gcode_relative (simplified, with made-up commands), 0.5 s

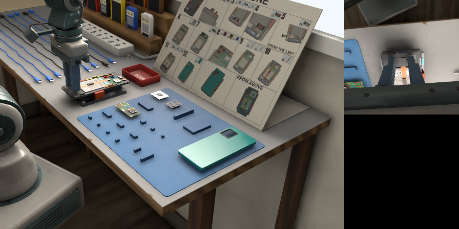R 323 41 43, 0 0 -100, 31 95 0, 22. Camera -328 -668 509, 73 46 -50, 55 -84 3

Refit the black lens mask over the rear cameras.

G91 G1 X31.3 Y-58.7 Z11.9 A0.1 B-0.1 C0.0 S33.8
